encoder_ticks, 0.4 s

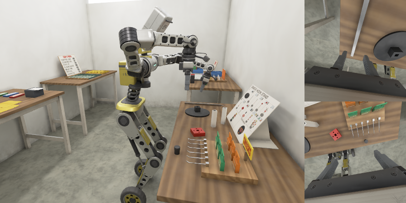R joints -12 122 25 115 123 -86 35, 348 -319 1070, 0 0 -100, 0 -100 0, 110. L joints 95 52 -114 66 105 -91 10, 458 413 865, -31 0 -95, -1 -100 0, 50. Torso joints 377. Base. Camera 367 -1234 1277, -21 93 -31, 98 21 -1
1915,3441,2332,3362,3448,1074,2443,110,3134,2644,750,2798,3241,1011,2162,50,377,0,0,2048

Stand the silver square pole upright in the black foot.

1916,3440,2332,3363,3448,1074,2444,110,2974,2484,756,2513,3276,966,2042,50,377,0,0,2048
